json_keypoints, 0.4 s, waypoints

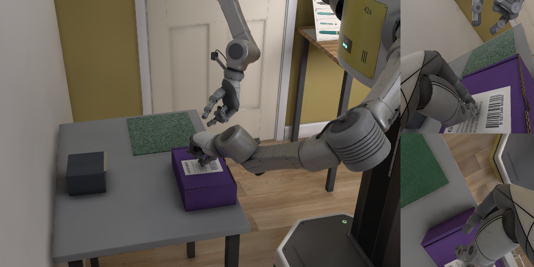R 558 -79 150, 77 39 -51, -47 -19 -86, 10, tips 15 32 134, 17 70 136, 7 47 80, -11 44 71. L 610 55 87, 14 -31 -94, -39 85 -34, 0, tips 17 -43 134, 18 -55 136, 6 -47 80, -11 -44 71. Base. Camera 870 1214 898, -18 -84 -52, -98 22 0
{"right": {"points": [465.7, -126.2, 211.3, 564.9, -76.3, 163.3, 550.5, -82.0, 137.2], "thumb": [15.5, 31.9, 134.2], "index": [16.6, 69.8, 135.9], "middle": [6.9, 47.2, 80.1], "ring": [-10.7, 43.6, 71.2]}, "left": {"points": [593.2, 92.1, 199.3, 606.4, 63.1, 83.1, 614.2, 46.1, 90.0], "thumb": [17.3, -42.9, 134.1], "index": [18.1, -55.5, 135.6], "middle": [6.3, -46.7, 80.0], "ring": [-10.8, -43.7, 71.4]}, "base": [0.0, 0.0, 0.000]}

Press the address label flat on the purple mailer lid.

{"right": {"points": [465.5, -126.0, 211.4, 564.7, -76.1, 163.4, 550.2, -81.9, 137.2], "thumb": [16.0, 32.3, 134.4], "index": [16.5, 69.6, 135.9], "middle": [6.9, 47.3, 80.3], "ring": [-10.7, 43.6, 71.3]}, "left": {"points": [592.5, 92.5, 190.9, 605.7, 63.7, 74.7, 613.5, 46.6, 81.5], "thumb": [19.6, -52.4, 130.4], "index": [20.2, -43.1, 130.8], "middle": [7.4, -46.8, 73.9], "ring": [-10.8, -43.8, 66.0]}, "base": [0.1, -0.1, 0.000]}
